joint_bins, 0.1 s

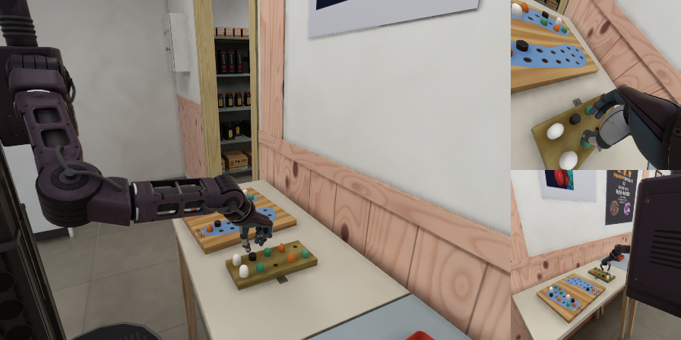R joints -4 57 -1 84 74 -48 -28, 431 -430 78, 0 0 -100, 96 27 0, 27, tips 13 19 104, 20 59 105, 6 59 105, -8 34 56, -18 33 50. Torso joints 787. Camera 100 -945 491, 52 79 -33, 83 -55 -2

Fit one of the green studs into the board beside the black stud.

130 128 129 121 135 126 117 86 128 128 128 128 128 128 128 128 128 128 128 128 128 128 128 128
